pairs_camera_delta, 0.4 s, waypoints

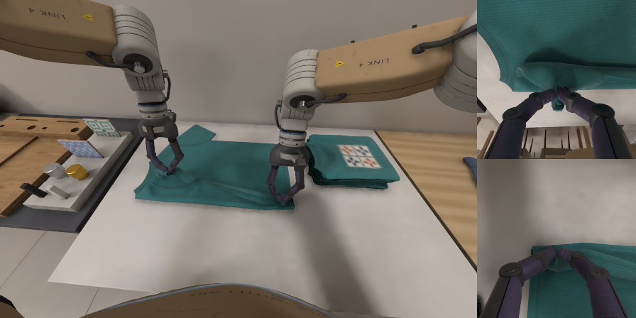R 119 101 429, -4 93 35, -100 -6 4, 0, tips 0 -8 146, 0 8 147. L -201 25 451, -3 86 51, 100 6 -5, 0, tips 0 9 146, 0 -7 146. Base. Head 5 49. Camera 445, 0 -65 -76

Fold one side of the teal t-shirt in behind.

R: position x=+0 y=+2 z=-21 rotation rx=+0.1 ry=+0.0 rz=+0.0 thumb thumb_x=+0 thumb_y=+28 thumb_z=-17 index index_x=+0 index_y=-39 index_z=-27 | L: position x=+0 y=+3 z=-42 rotation rx=-2.5 ry=+0.1 rz=+0.4 thumb thumb_x=+0 thumb_y=-28 thumb_z=-17 index index_x=+0 index_y=+38 index_z=-26 | base forward=+0 left=+0 turn_left=+0.0
